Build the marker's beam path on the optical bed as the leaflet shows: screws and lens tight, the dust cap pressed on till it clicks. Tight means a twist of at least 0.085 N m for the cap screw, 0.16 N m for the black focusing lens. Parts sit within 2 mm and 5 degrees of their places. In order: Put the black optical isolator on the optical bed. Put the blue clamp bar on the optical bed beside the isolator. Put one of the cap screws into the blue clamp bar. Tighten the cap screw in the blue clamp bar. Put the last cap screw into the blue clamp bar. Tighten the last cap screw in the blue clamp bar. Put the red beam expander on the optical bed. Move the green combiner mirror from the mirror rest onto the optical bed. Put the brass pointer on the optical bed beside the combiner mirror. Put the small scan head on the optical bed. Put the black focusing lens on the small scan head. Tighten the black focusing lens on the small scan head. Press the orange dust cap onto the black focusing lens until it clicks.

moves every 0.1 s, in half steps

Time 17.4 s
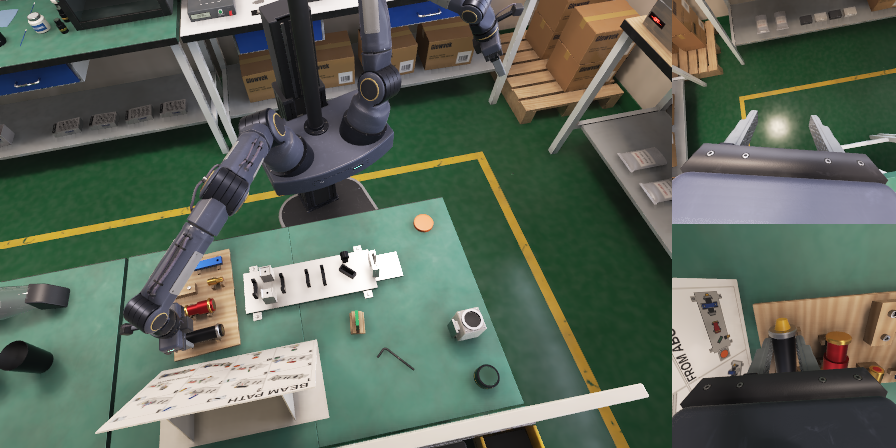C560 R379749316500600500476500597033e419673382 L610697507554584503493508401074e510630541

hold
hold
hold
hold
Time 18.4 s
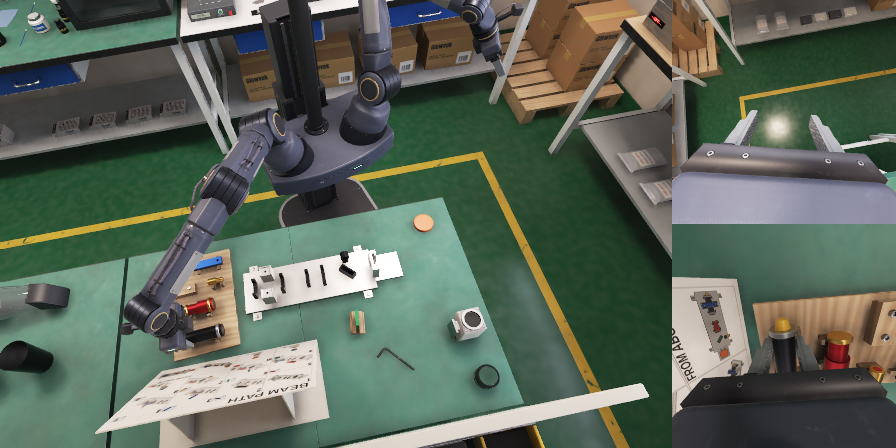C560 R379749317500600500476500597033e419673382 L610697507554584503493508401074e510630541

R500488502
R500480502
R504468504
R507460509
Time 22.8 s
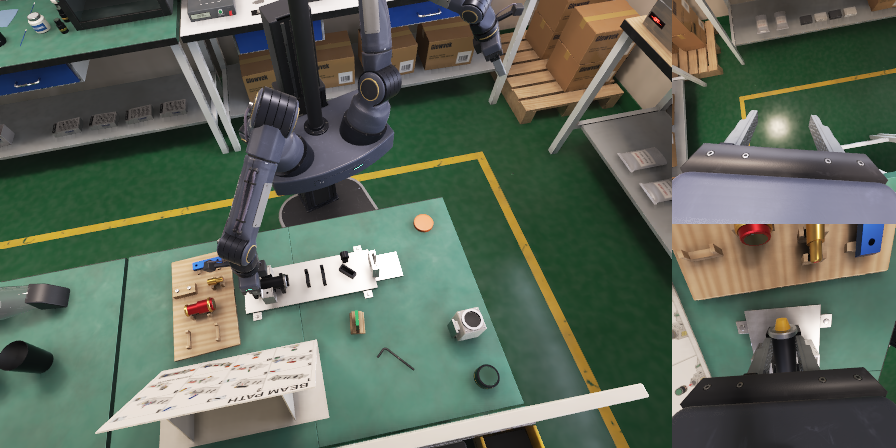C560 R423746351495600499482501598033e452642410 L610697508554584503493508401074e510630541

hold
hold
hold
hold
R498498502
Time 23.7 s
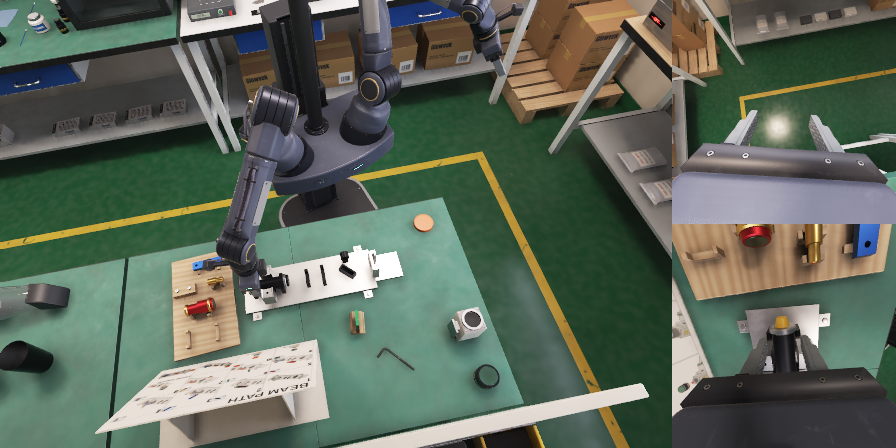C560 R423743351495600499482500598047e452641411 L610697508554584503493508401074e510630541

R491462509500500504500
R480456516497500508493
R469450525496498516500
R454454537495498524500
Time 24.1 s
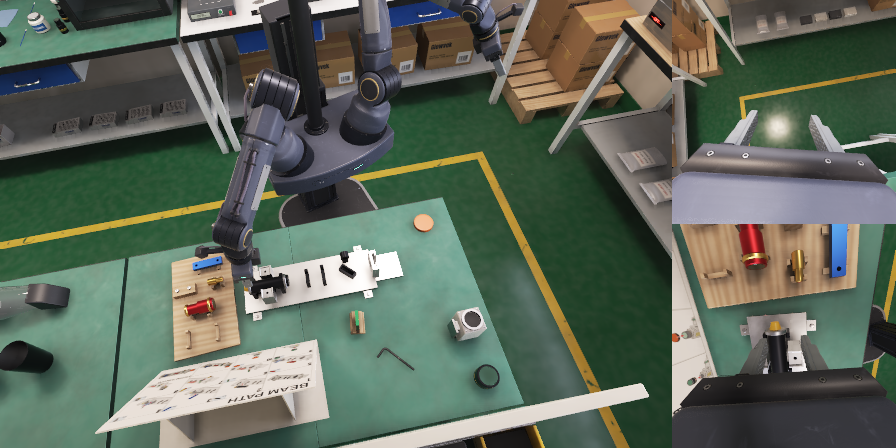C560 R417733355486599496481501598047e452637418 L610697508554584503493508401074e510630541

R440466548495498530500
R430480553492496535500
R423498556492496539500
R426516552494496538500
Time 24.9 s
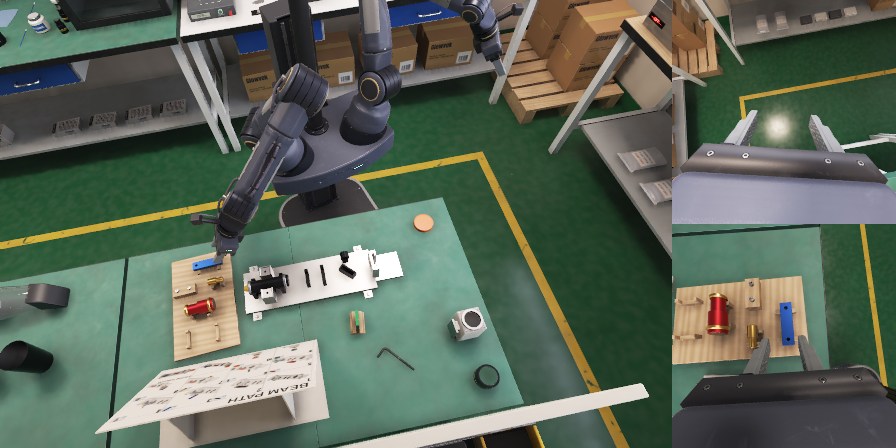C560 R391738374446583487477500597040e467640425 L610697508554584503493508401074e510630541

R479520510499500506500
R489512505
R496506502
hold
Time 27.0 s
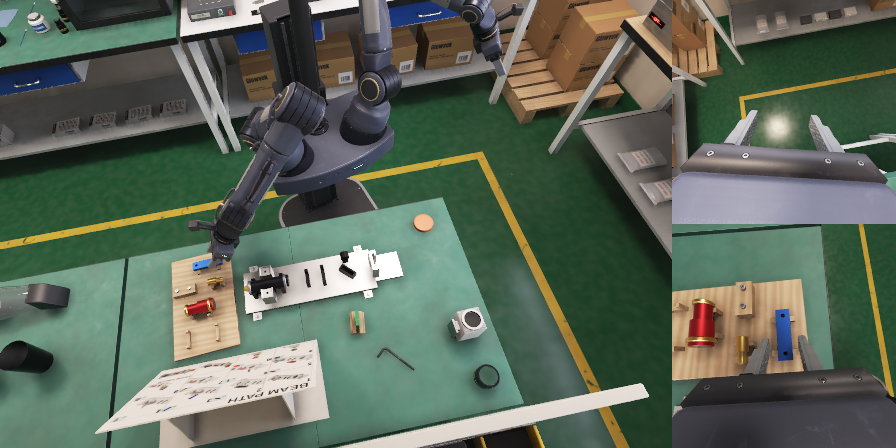C560 R385747373444581486477500597040e464645414 L610697508554584503493508401074e510630541

R476532495
R484520496
R492510499
R496504502
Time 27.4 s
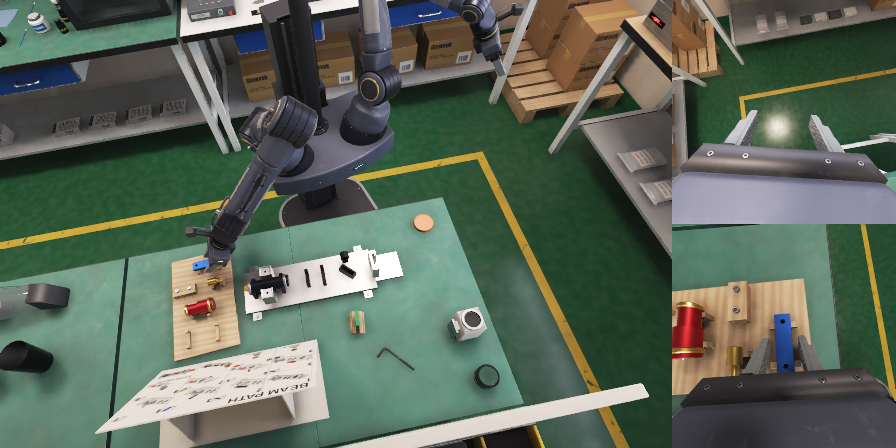C560 R381752372444582486477501597040e460648408 L610697508554584503493508401074e510630541

hold
hold
R500500500500500500460
hold
hold
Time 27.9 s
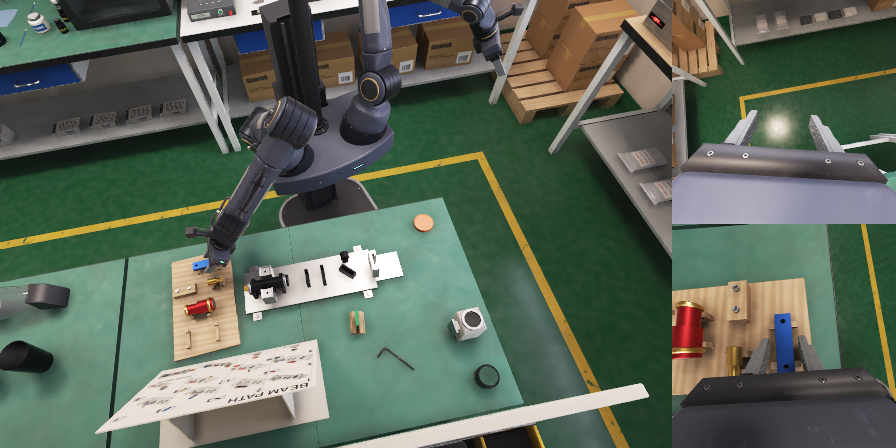C560 R381752372444582486476501597040e460648408 L610697508554584503493508401074e510630541

R498498502
hold
hold
hold
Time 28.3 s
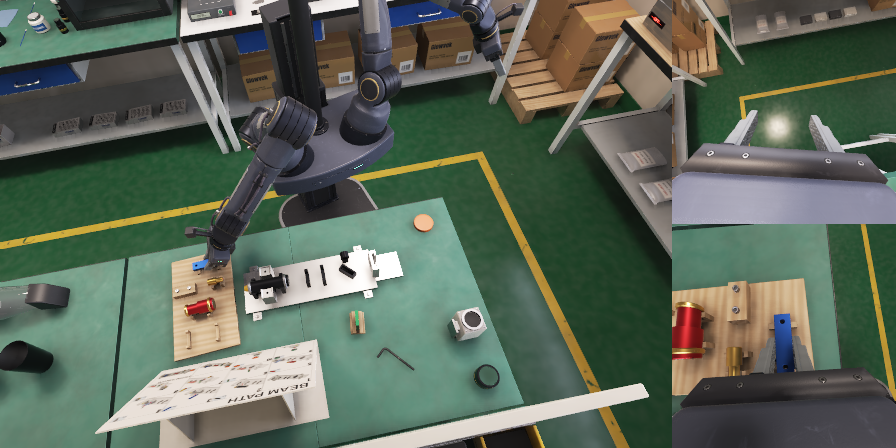C560 R381752372444582486476500597023e460648408 L610697508554584503493508401074e510630541

hold
hold
R500496502
R502490502
R506482503500498500500
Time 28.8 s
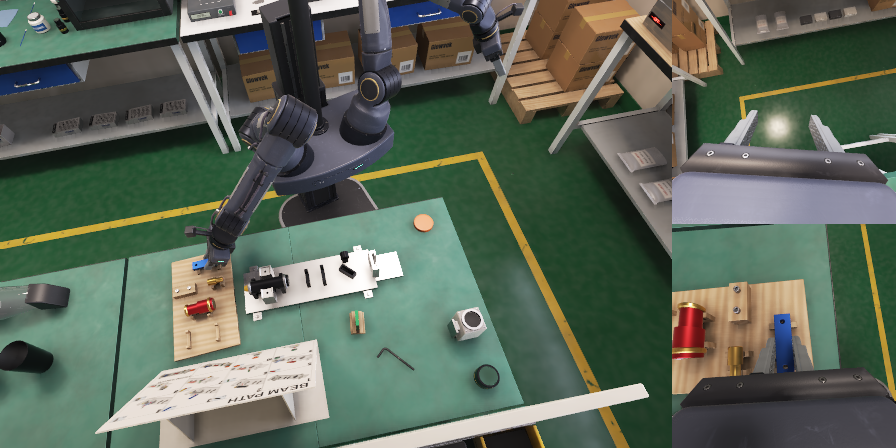C560 R381751372444582486476500597023e461647409 L610697508554584503493508401074e510630541

R514476504502492498500
R525470507505488494500
R545464511507480493500
R563464515509470491500
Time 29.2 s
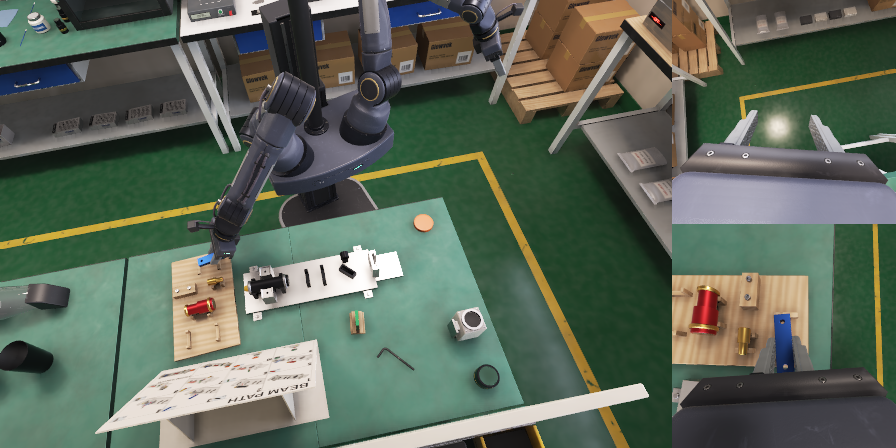C560 R389744374449584482464498593023e460640418 L610697508554584503493508401074e510630541

R578466519511462489500
R590468520511456487500
R596470521509452487500
R596474521507450489500
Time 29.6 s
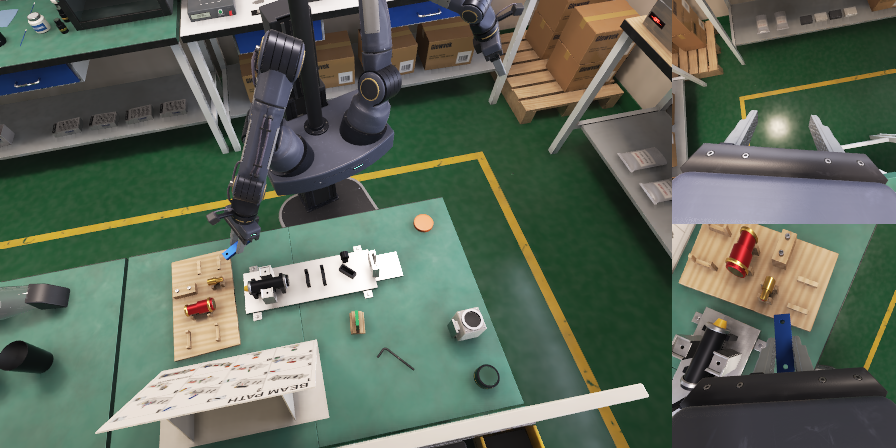C560 R407738378463589475438496578023e456629439 L610697508554584503493508401074e510630541

R598476521507450491500
R600476521505450491500
R600476521501448492500
R600480521499448492500
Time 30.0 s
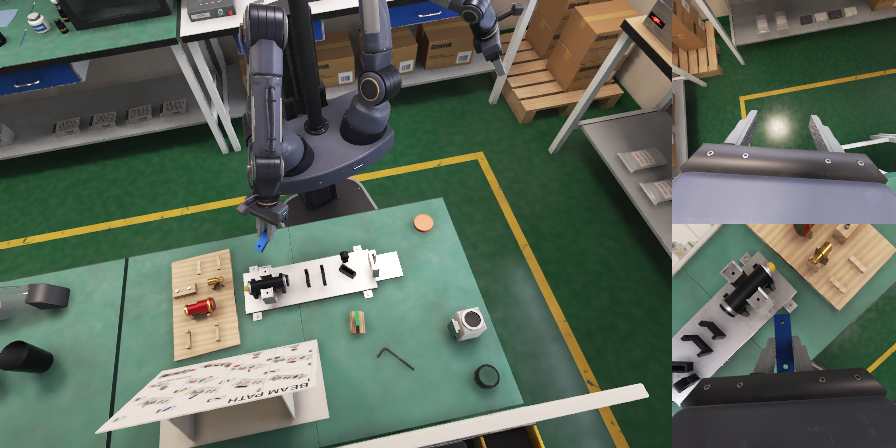C560 R432732383483592466410499544023e447624457 L610697508554584503493508401074e510630541

R602480521497448494500
R602482521493448493500
R602484521491448495500
R604486520488446497500
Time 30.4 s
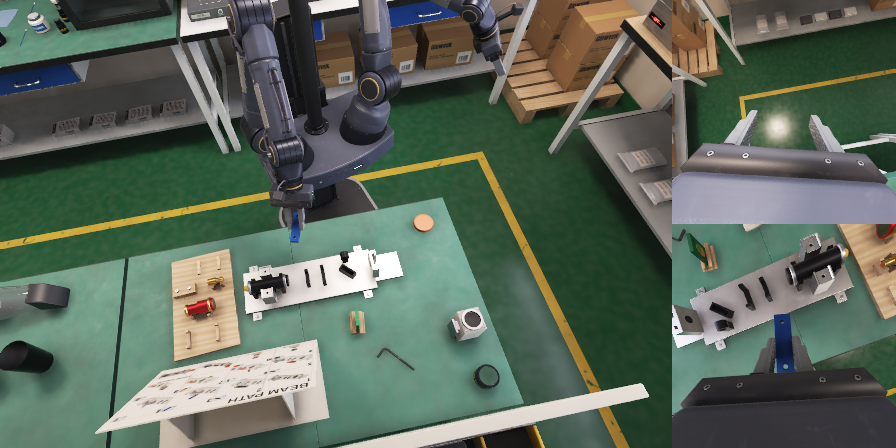C560 R455728388501590457400504505023e438622467 L610697508554584503493508401074e510630541

R604488520486446498500
R598490521484450498500
R590492520484456498500
R579492517484462500500
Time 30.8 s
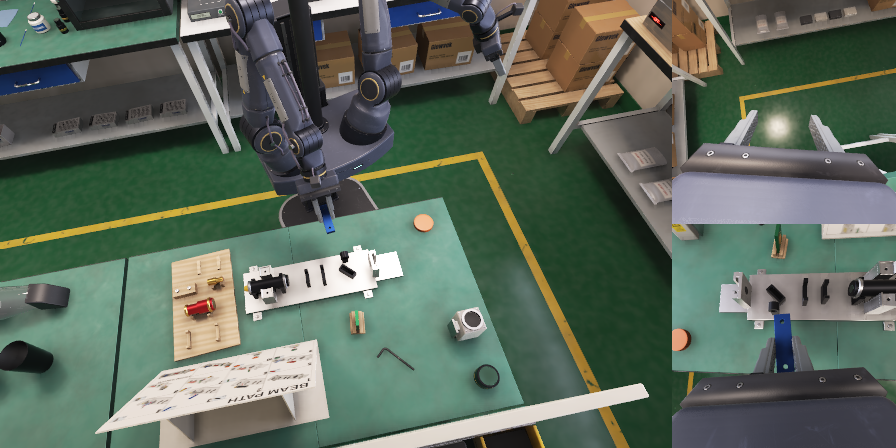C560 R476726392518585450405502469023e437622470 L610697508554584503493508401074e510630541

R559494511488472501500
R540496506492480499500
R522498504494488499500
R510500503
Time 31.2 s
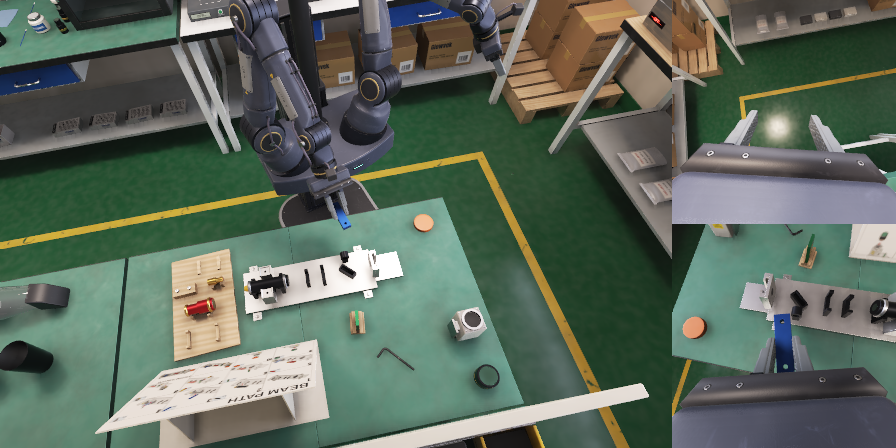C560 R483726394524582448410500457023e439623471 L610697508554584503493508401074e510630541

hold
R500498498500500498500
R498498498
hold
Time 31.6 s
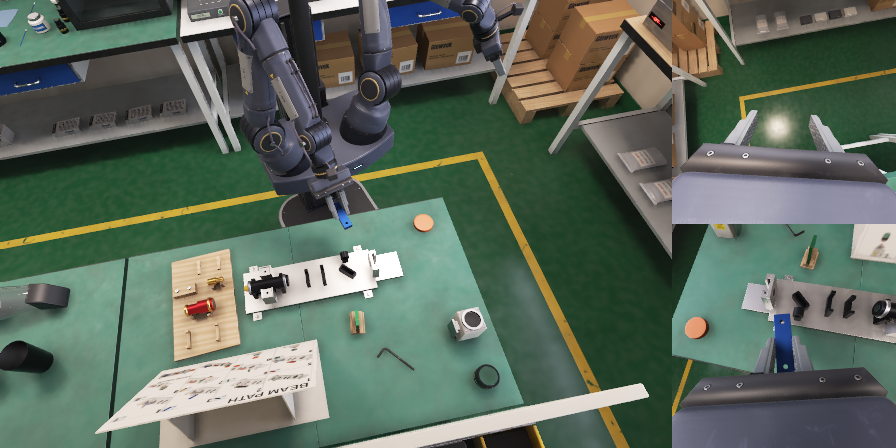C560 R484726394525582448410500457023e439623471 L610697508554584503493508401074e510630541

hold
hold
B502497497
B508489489
B517478478
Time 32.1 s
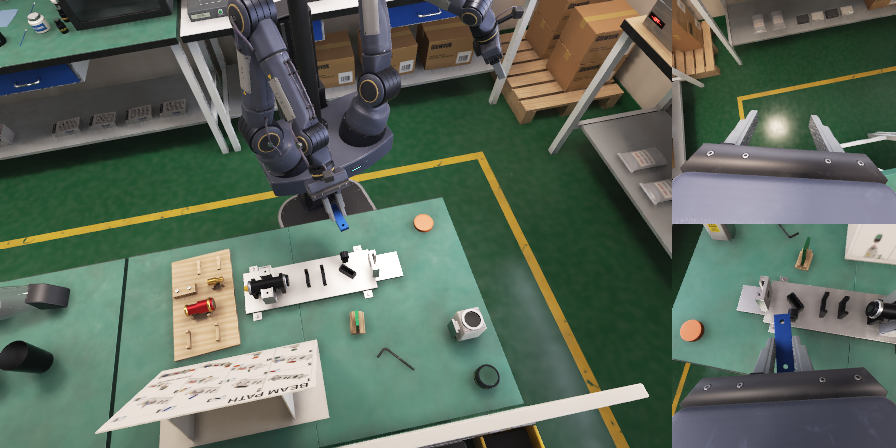C560 R480725391524581447409500459023e438623469 L609697502554584501491507401074e510630538

B525468468
B531459460
B533455456
B534454454
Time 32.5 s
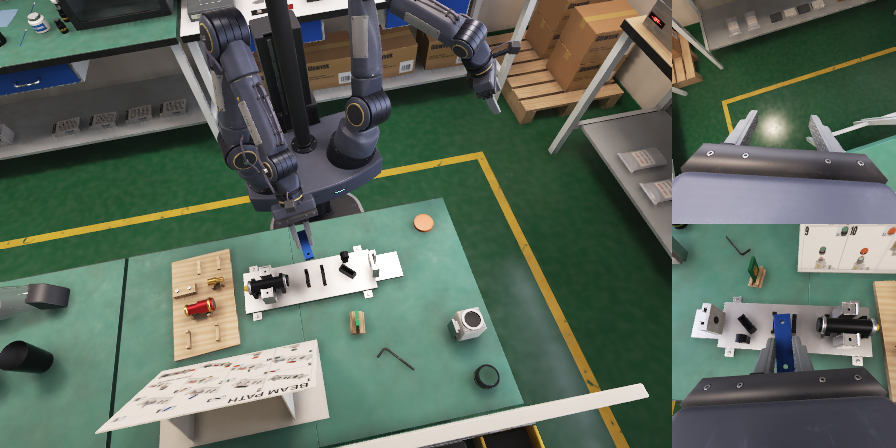C560 R455726369517582445404500471023e424623454 L597697463554584495478508403074e504630514

B533456456
B529460461
B524467467
B517478478
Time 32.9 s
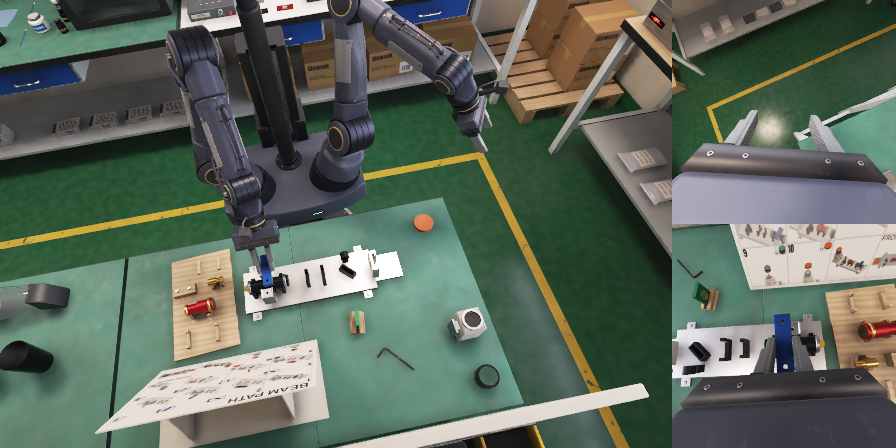C560 R432726353511582444402500481023e409623440 L583696431553584489468508406074e496630490

B508490489
hold
hold
hold
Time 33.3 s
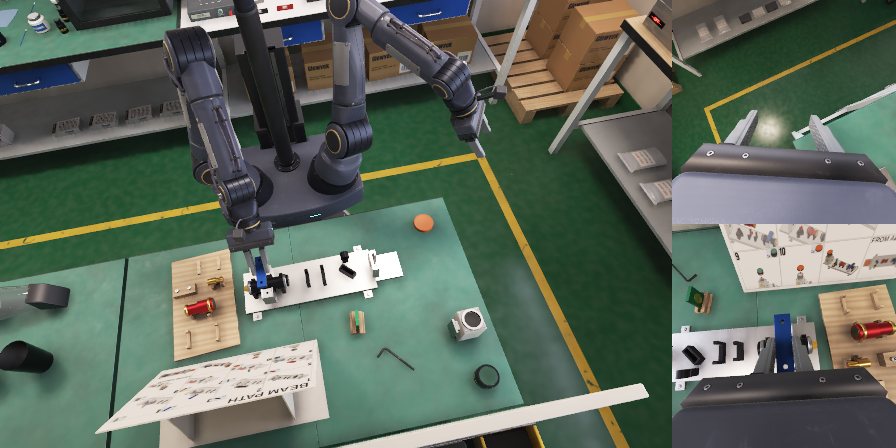C560 R430725352510582443402500482023e407623439 L582697429553584488467508406074e494630487

hold
hold
hold
E501500
E514503
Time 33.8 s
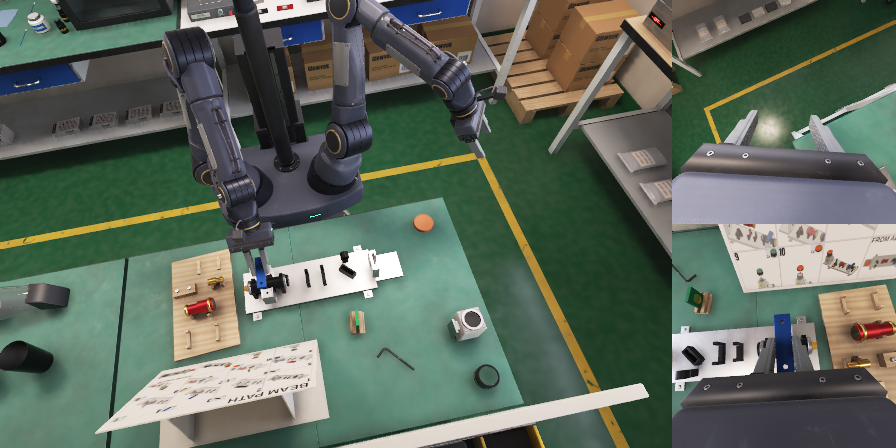C560 R430726352510582443402500482023e407623438 L582697429553584488467508406074e494630487

E541510
E571518
E591523
E591523
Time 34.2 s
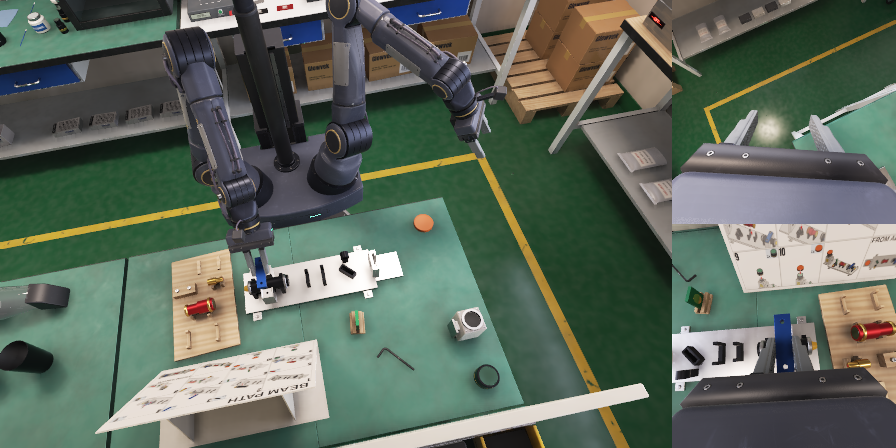C560 R430726352510582443402500482023e407623438 L582697429553584488467508406074e494630487

E569517
hold
hold
hold
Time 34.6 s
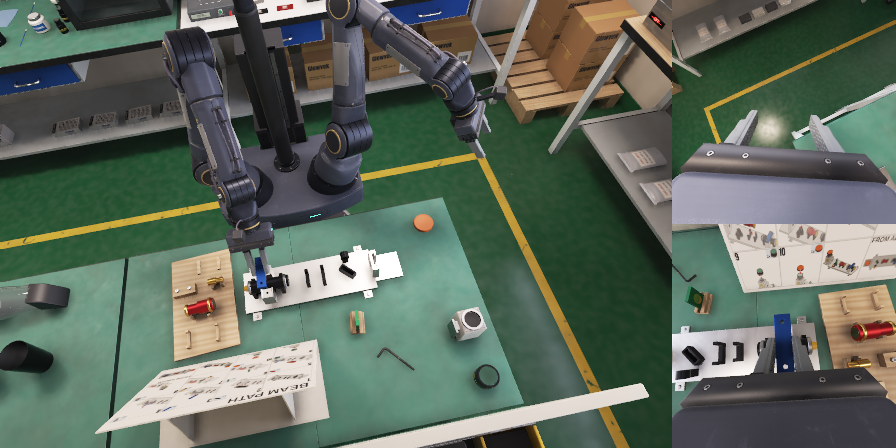C560 R430726352510582443402500482023e407623439 L582697429553584488467508406074e494630487

hold
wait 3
R498502499
R498504499
R497512501
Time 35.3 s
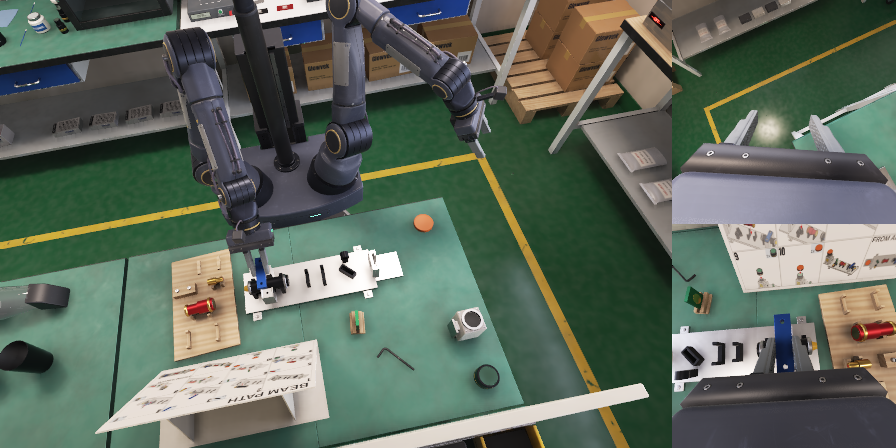C560 R430726352510582443402500482023e408623438 L582697429553584488467508406074e494630487

R497520501
R498528499
R498534499
R497534501
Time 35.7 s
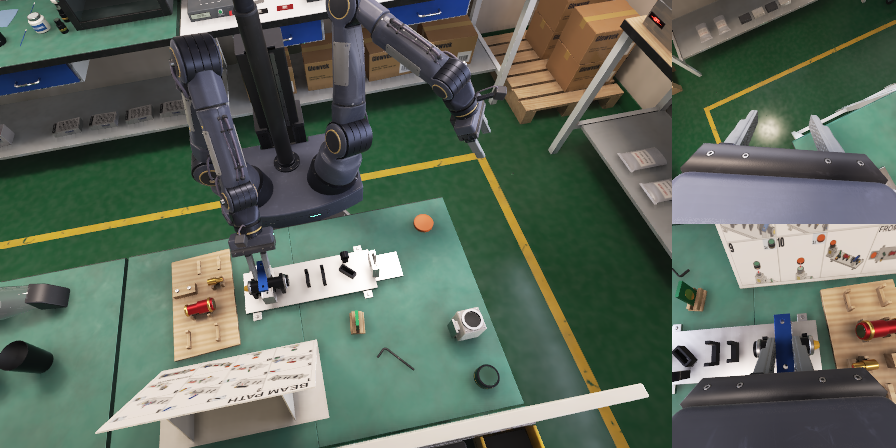C560 R430732352510582443402500482023e412624433 L582697429553584488467508406074e494630487

R497530501
R497522501
R500512500
R497506501
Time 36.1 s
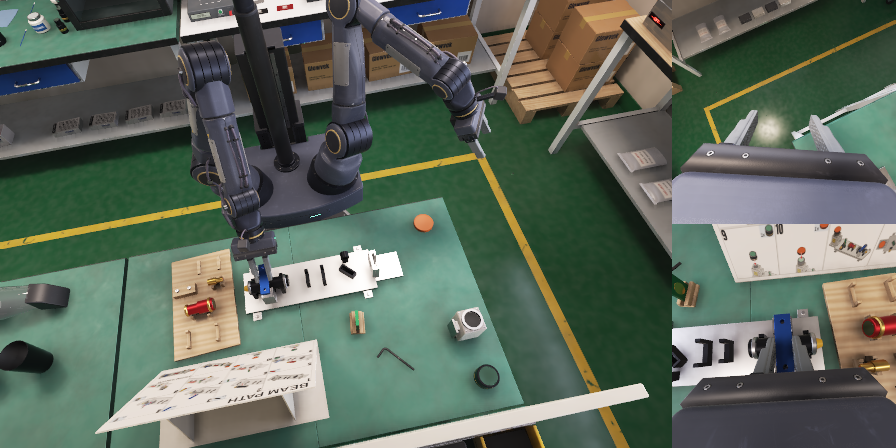C560 R430737352510582443402500482023e417625429 L582697429553584488467508406074e494630487

R497502501
hold
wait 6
R498500499
hold
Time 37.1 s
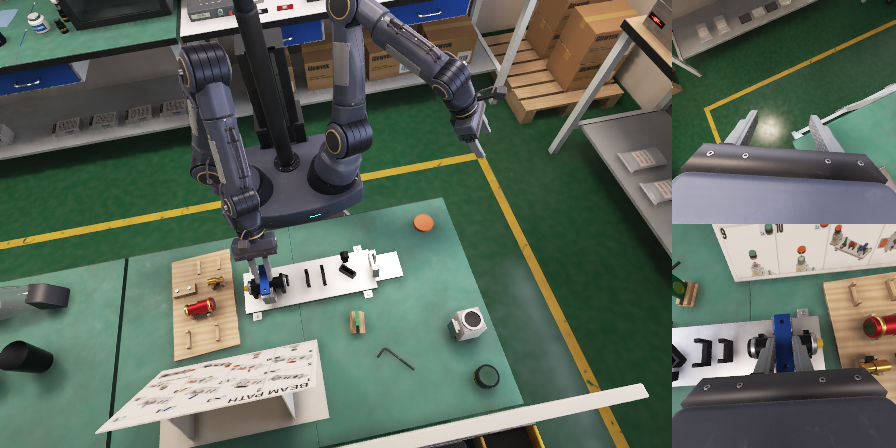C560 R430738352510582443402500482023e417625428 L582697429553584488467508406074e494630487

hold
hold
R500502500496500499500
R501504498492500497500
R500506500492500497500
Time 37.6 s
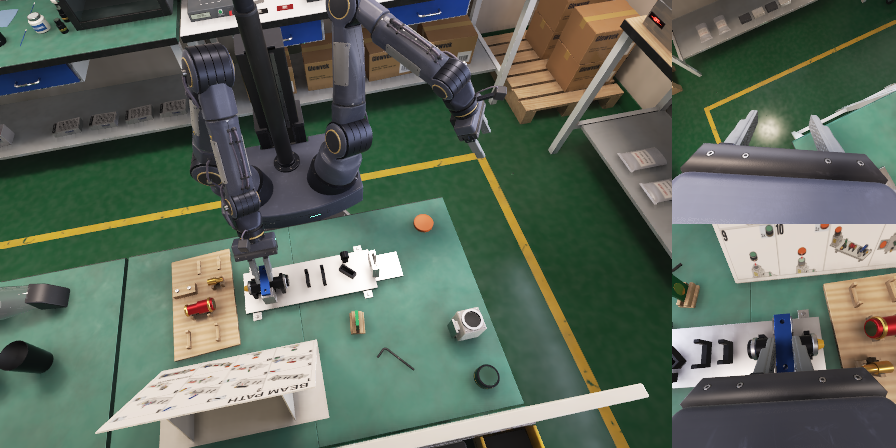C560 R430738352511580442402500482023e419626428 L582697429553584488467508406074e494630487

R498508499494500498500
R499506502
R498502506
hold
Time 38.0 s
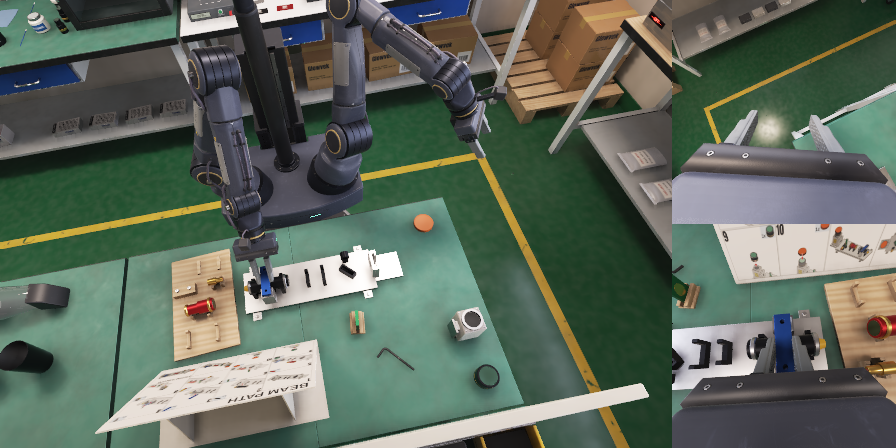C560 R430740352512578439402501482023e422626428 L582697429553584488467508406074e494630487

R497500503
R497502503504500501500
R497504503508500503500
R497506503508500503500
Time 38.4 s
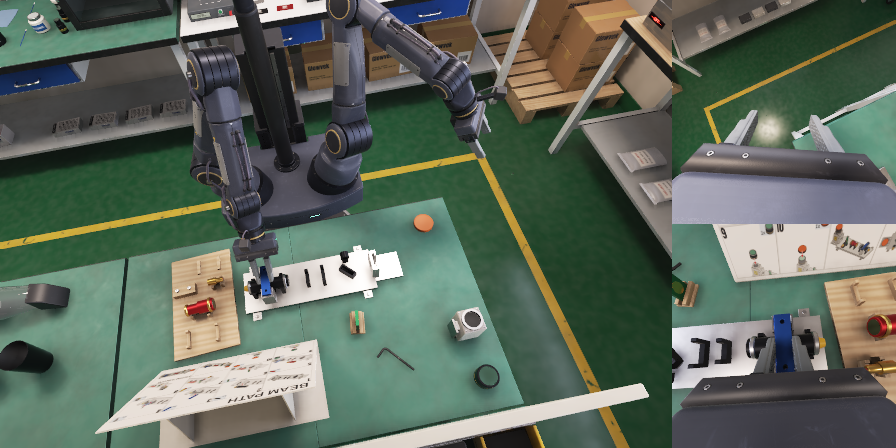C560 R430740352511579440402501482023e421626427 L582697429553584488467508406074e494630487

hold
R497502501
R498502499502500501500
hold
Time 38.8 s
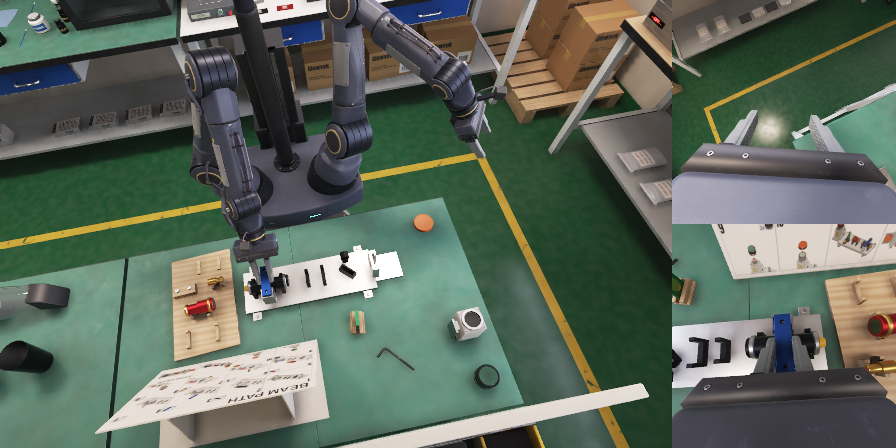C560 R430741352511581443402500482023e420626426 L582697429553584488467508406074e494630487

hold
hold
R498500499500500500514
hold
hold
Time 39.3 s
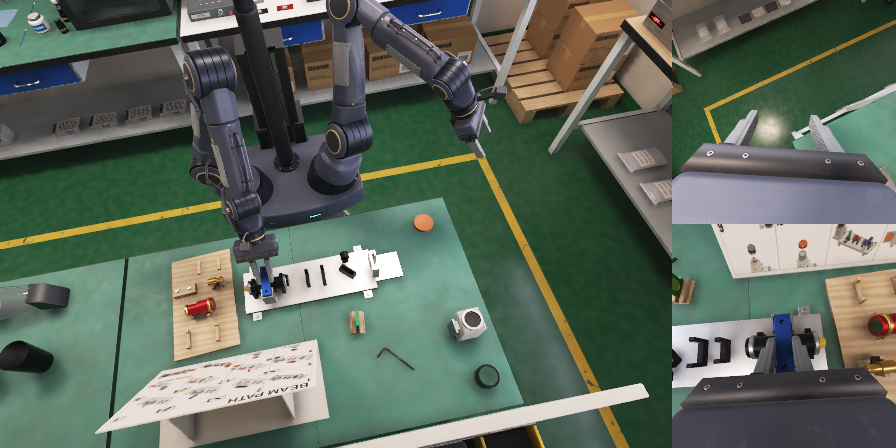C560 R430741352511581443402500482023e420626425 L582697429553584488467508406074e494630487

hold
hold
hold
hold
R499498504
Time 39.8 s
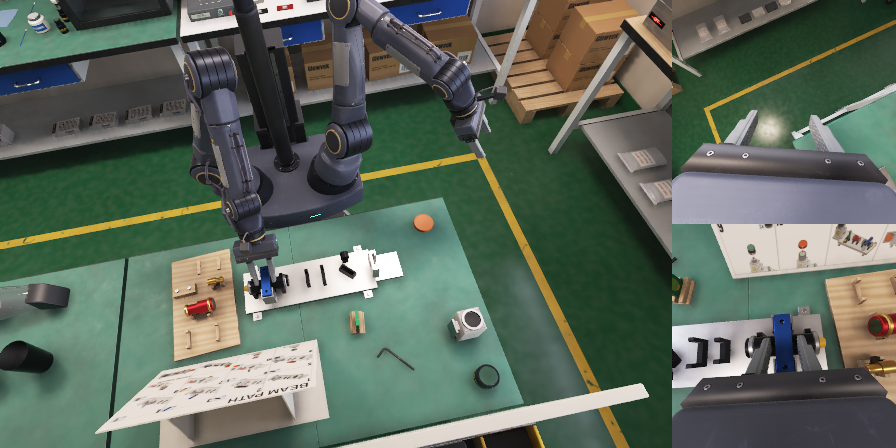C560 R430741352510581443402500482037e420626425 L582697429553584488467508406074e494630487

R498492506
R495486509
R489478513501498503500
R481468519502494505500
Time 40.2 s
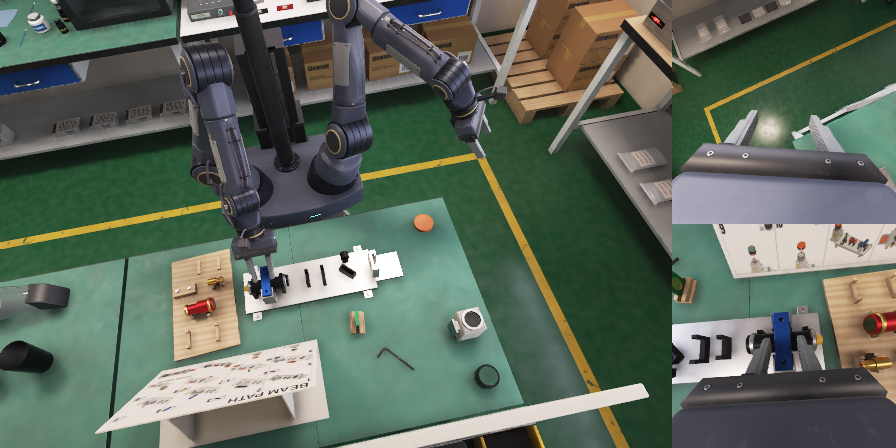C560 R429738354510582443402499481037e416625430 L582697429553584488467508406074e494630487

R467464516508486509487
R447466512512478515500
R427470503518470521500
R414478498521462526500
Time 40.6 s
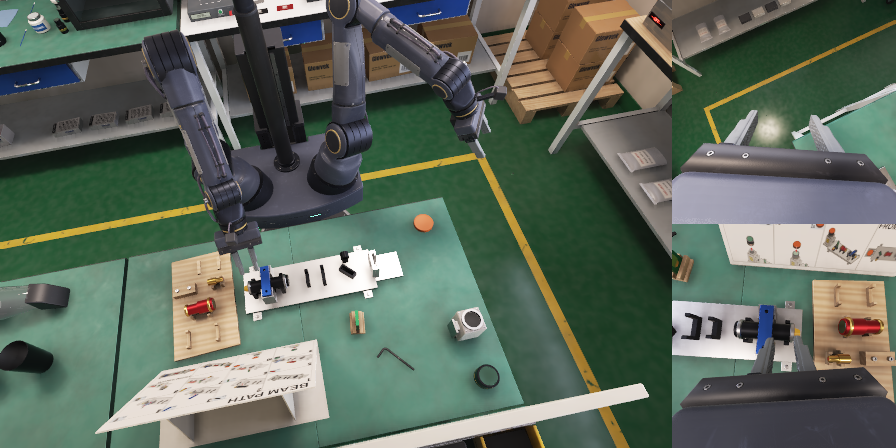C560 R418731356510587452406492466024e394621433 L582697429553584488467508406074e494630487

R403484494524456527500
R398492490527452526500
R400498491526454524500
R410502492523458519500
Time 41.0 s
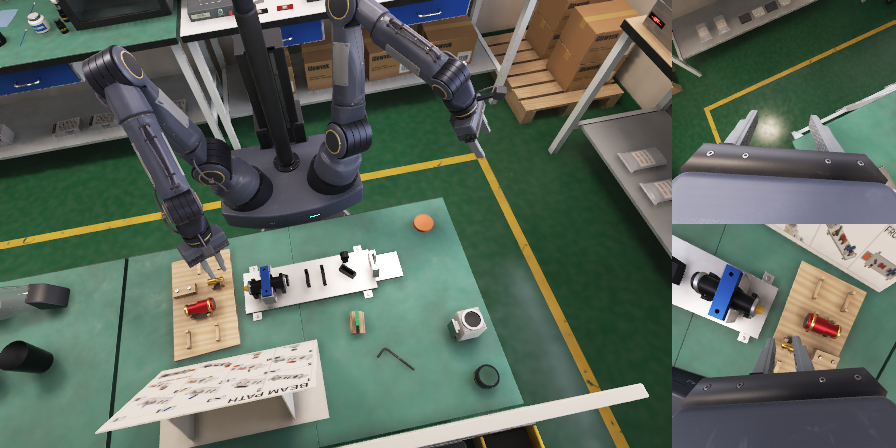C560 R397729355506596473427486434024e367625426 L582697428553584488467508406074e494630487

R420504494522460516500e556488477
R422512492523460514500e573486459
R426518494522460510500e557496445
R432522494521464507500
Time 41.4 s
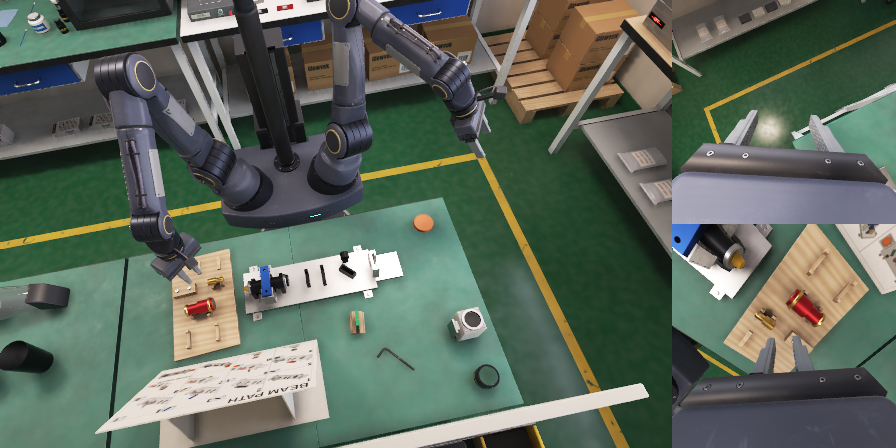C560 R380731353502600491451493413024e378623419 L582697429553584488467508406074e494630487

R447524495515470505500
R465520498509480503500
R481516500506490502500
R491510501
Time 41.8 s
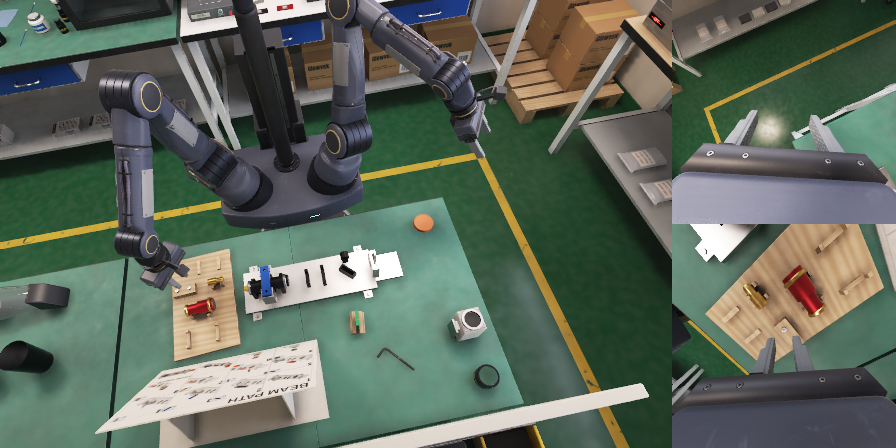C560 R372736352501600500465501406024e382624409 L582697429553584488467508406074e494630487

R496504501
hold
hold
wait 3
R500504500
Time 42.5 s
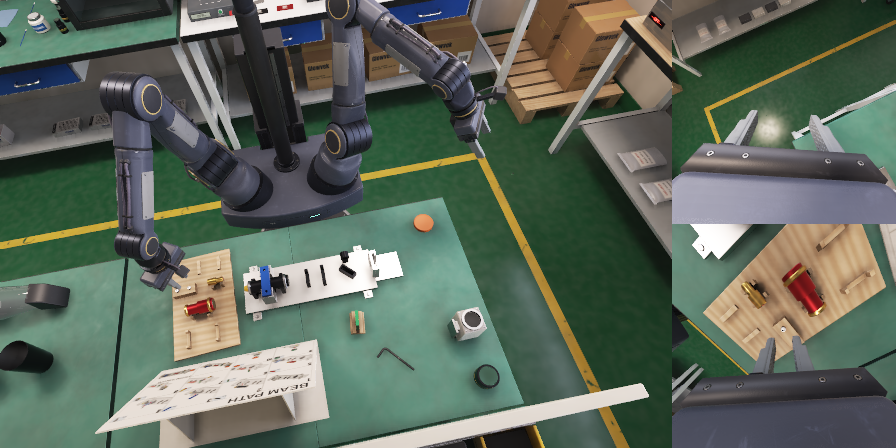C560 R372736352500600500465500406024e383625408 L582697429553584488467508406074e494630487

R500510500
R499522502499500502500
R501534503
R501544503
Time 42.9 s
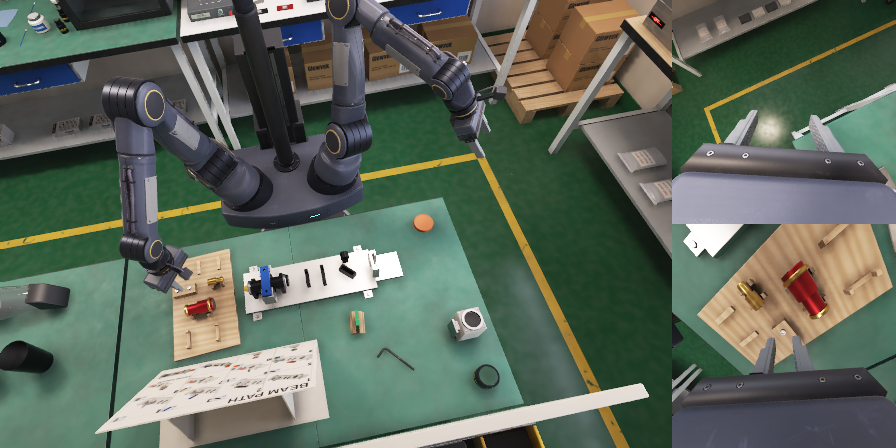C560 R372741352500600500465500406024e385626404 L582697429553584488467508406074e494630487

R502544501
R500536500498498499500
R499524502
R499514502
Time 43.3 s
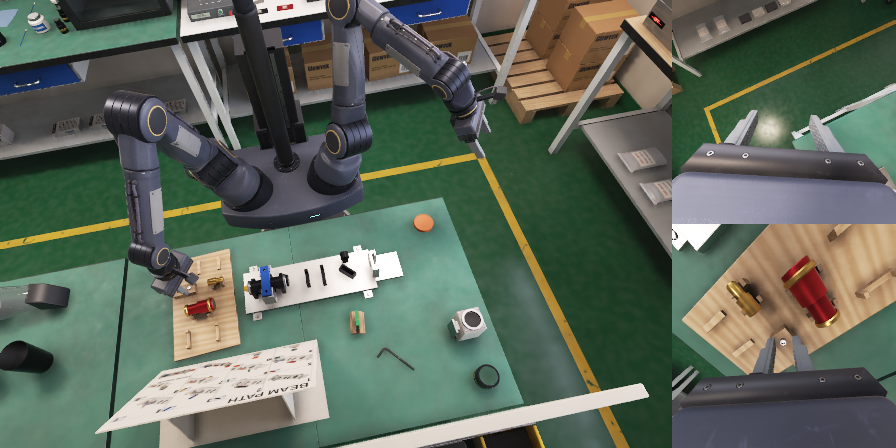C560 R372749352500600500466500406024e386628398 L582697428553584488467508406074e494630487

hold
hold
R499498502500500500476
hold
hold
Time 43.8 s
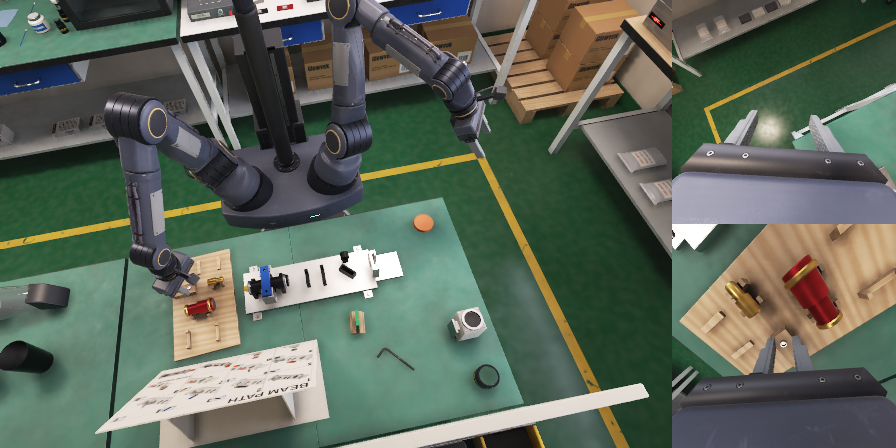C560 R372750352500600500466500406024e386628397 L582697428553584488467508406074e494630487

hold
hold
hold
hold
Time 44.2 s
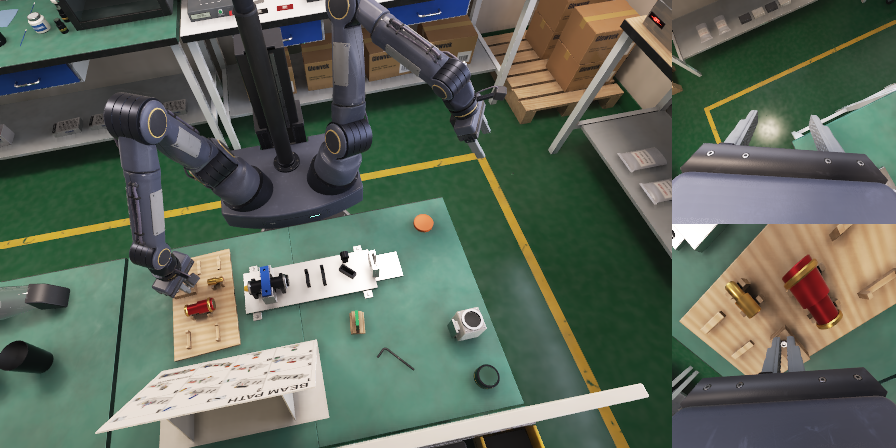C560 R372750352500600500466500406008e386628397 L582697428553584488467508406074e494630487

hold
hold
R500496500
R499488502
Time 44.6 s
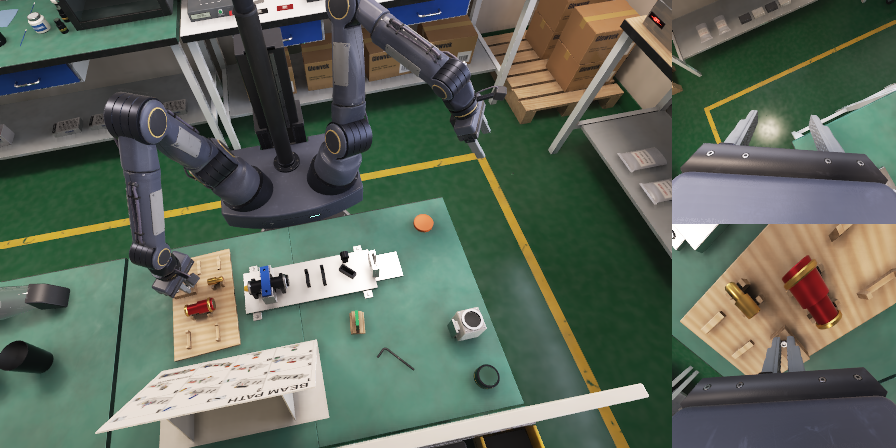C560 R372750352500600500466500406008e386628397 L582697428553584488467508406074e494630487

R499482502
R503472503500498500500
R509462505500494500500e498486535
R518454510500486500500
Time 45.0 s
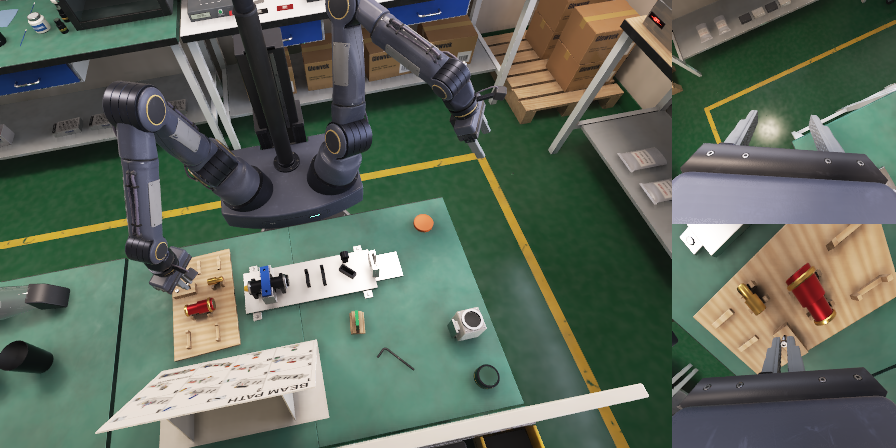C560 R373743353500600499469499405008e385626403 L582697428553584488467508406074e494630487

R530452517500476500500
R549450523500462500500
R565450526502450501500
R576456524502440501500
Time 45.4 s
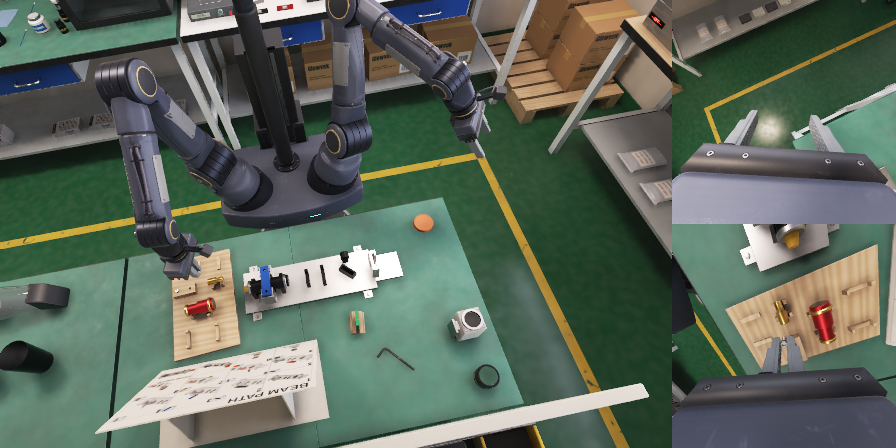C560 R385732358500600499501499400008e379623416 L582697429553584488467508406074e494630487

R584462520500434500500
R587468511500430500500
R589474501500428500500
R589484488501428498500e551496481
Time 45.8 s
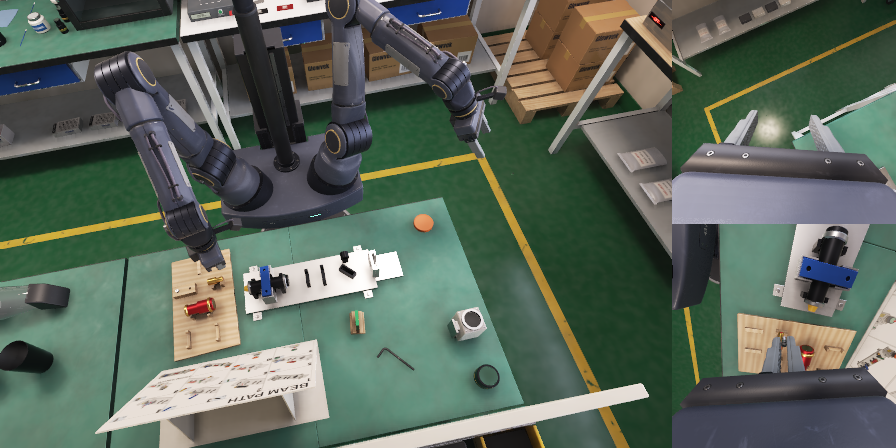C560 R405725359499600499552500415008e378623419 L582697429553584488467508406074e494630487

R588492477501426498500
R584502465501426498500
R576510458501432498500
R569518454500438500500
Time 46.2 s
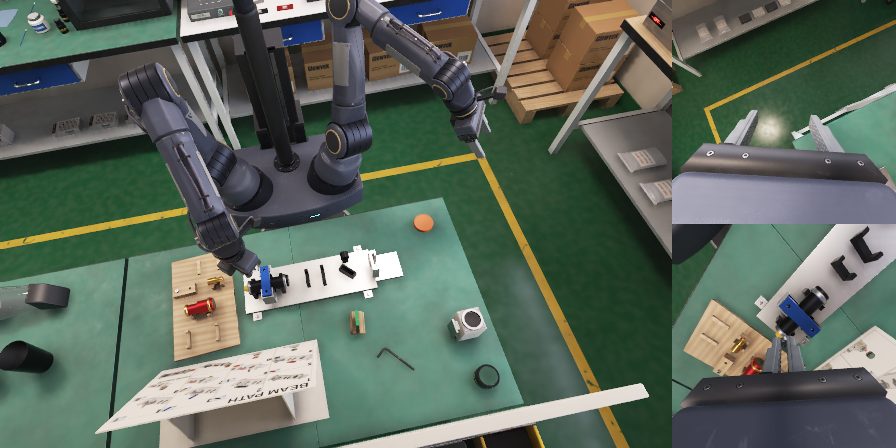C560 R423726352500600500589500454008e392623411 L582697429553584488467508406074e494630487

R557524456498448499500
R541526466499462497500
R523524476499478497500
R511518487498488499500
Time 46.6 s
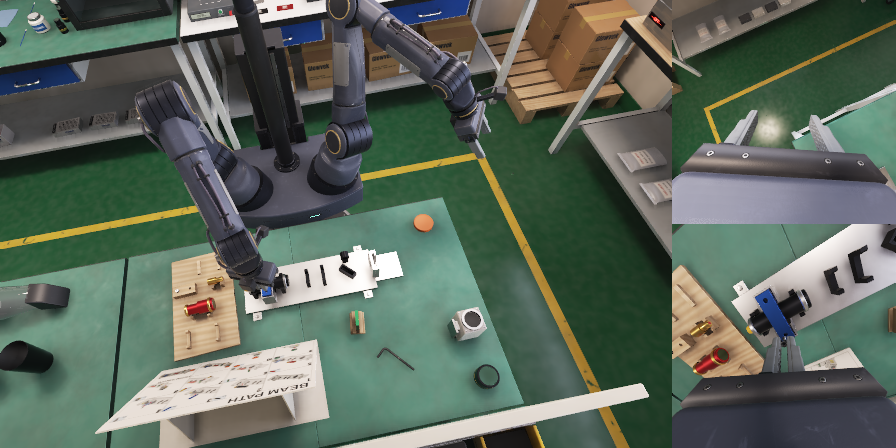C560 R431732345500600500597500478008e401627401 L582697428553584488467508406074e494630487

R504514495
R500508500500498500500
R497504501
hold
hold
